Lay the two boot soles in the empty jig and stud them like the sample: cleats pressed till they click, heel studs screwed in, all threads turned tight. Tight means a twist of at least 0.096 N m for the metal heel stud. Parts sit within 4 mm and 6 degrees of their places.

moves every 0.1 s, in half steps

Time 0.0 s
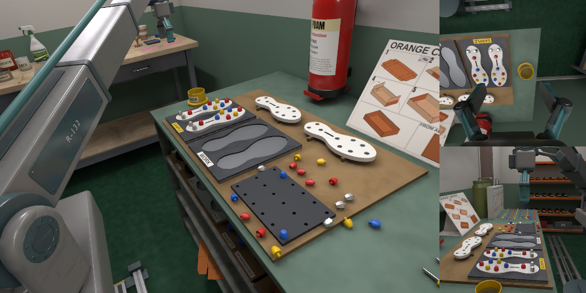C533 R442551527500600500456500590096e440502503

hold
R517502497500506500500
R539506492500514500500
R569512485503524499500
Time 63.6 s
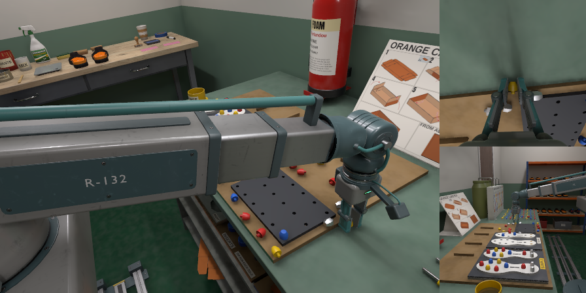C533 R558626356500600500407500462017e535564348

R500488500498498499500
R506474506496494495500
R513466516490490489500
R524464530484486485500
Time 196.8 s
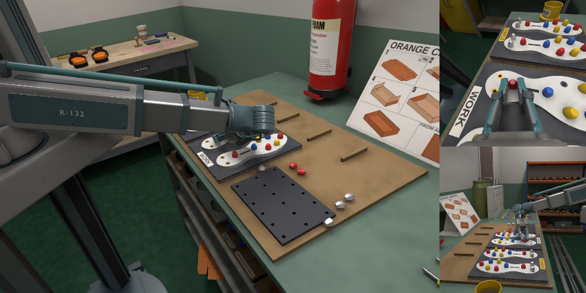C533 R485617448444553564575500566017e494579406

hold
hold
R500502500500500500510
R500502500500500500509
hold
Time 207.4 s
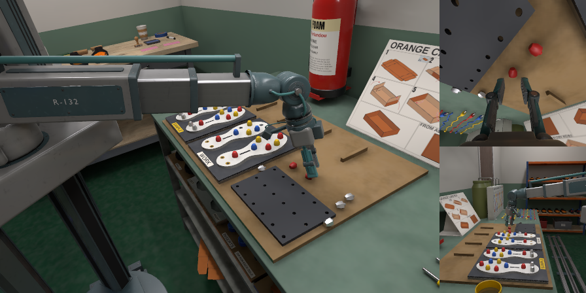C533 R547617396528595488535502594032e507559399

R487488506488496456500
R484492506491496466500
R480496509494496477500
hold
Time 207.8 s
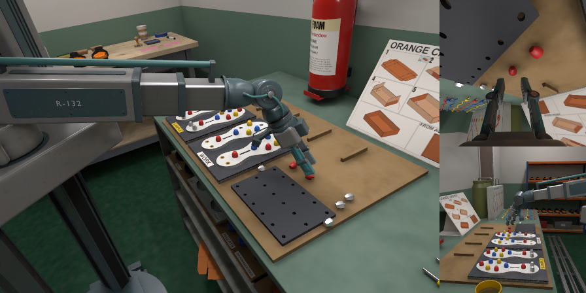C533 R545616397547587483533500594032e494562402

R492500505499498494500
hold
R500500500
hold
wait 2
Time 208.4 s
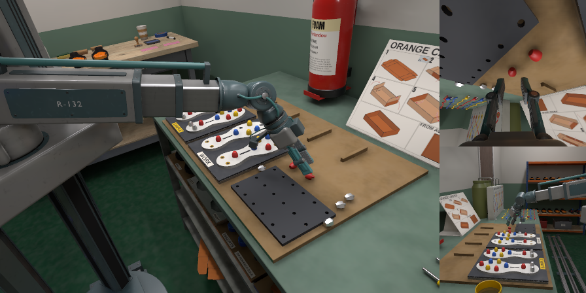C533 R544616397550585483532500595032e491562402

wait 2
R500518500500502500500
R500534500498504499500
R500540500
R500534500
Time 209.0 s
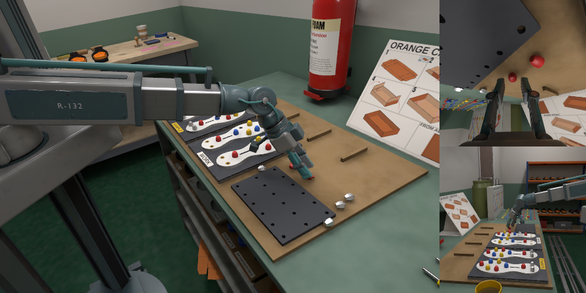C533 R544620397550585482534500594032e492566403

R500522500500502500500
R498516499
hold
hold
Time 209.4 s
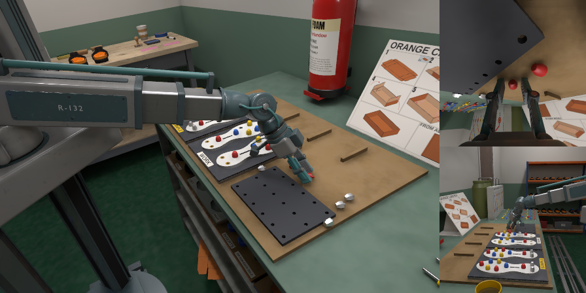C533 R544623397550585481534500594032e492569403

R500502500
R500502500500500500468
hold
hold
hold
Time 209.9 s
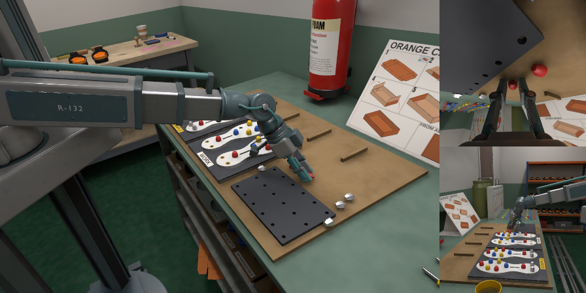C533 R544623397550585482534500594023e492569403

hold
hold
R501502498
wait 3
R501496498
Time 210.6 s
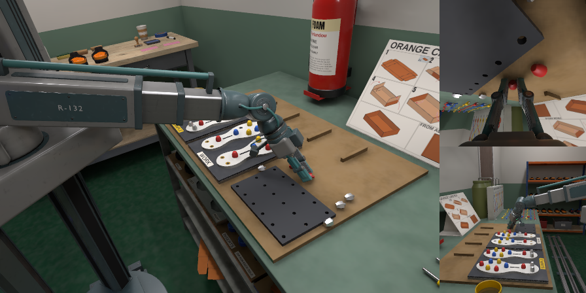C533 R544623397550585482534500594017e492569403

R502488501502500501500
R507472514514508497500
R514458530529516493500
R522454555548526488500
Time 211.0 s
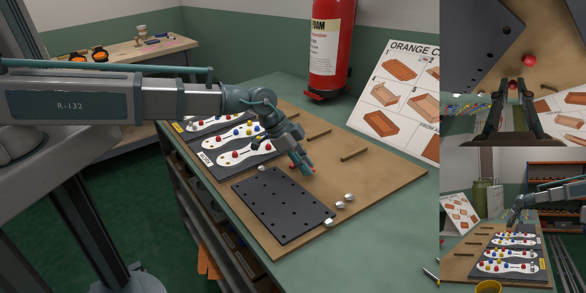C533 R545618400551585487540490591017e492565403

R526456574561534490500
R525466590571538494500
R521470600576540497500
R510478605578540501500
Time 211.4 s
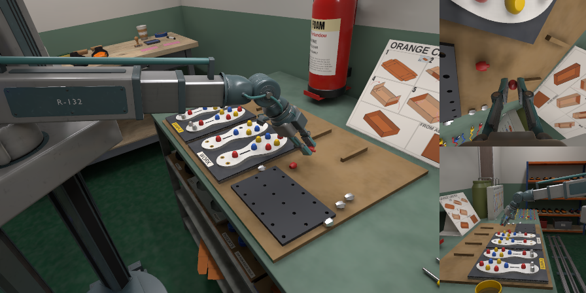C533 R549612416554584510557455568017e494560404

R502482606579540506500
R489486608579540514500
R480490607579540518500
R469494606578540523500
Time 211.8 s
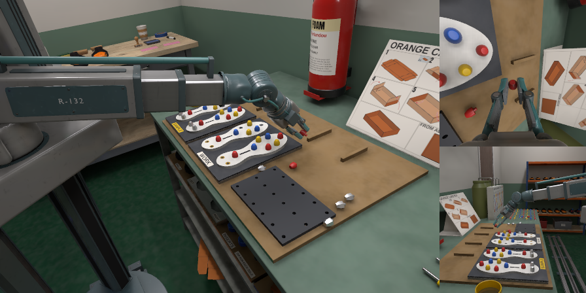C533 R548610434553577535573437526017e494561408

R458496604579540525500
R448500602579540533500
R438502598579542537500
R428508592577542543500
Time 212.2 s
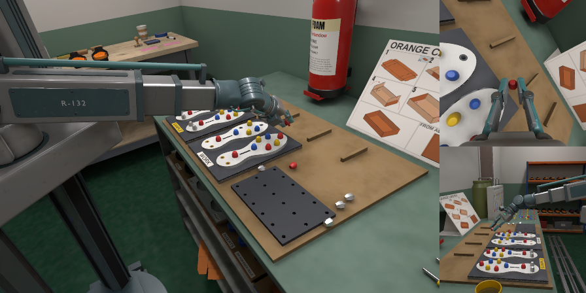C533 R539610452551566555585452479017e488566412

R420510586576542548500
R416516574573540550500
R420518560564536549500
R439522542542522535500
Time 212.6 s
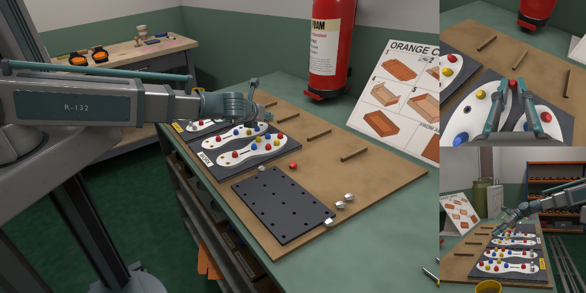C533 R525612464549554569584492446017e476573416

R459522526520510520500
R480516513506502509500
hold
hold
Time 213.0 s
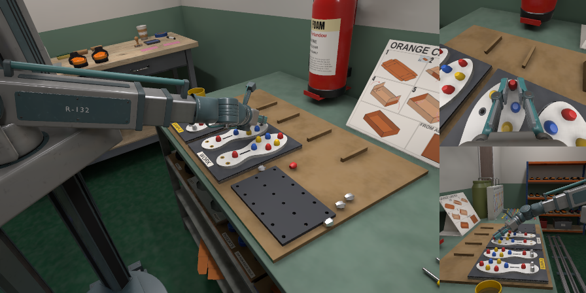C533 R521615466547553570583500444017e472576417

hold
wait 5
R498504499
R497508501
R497510501
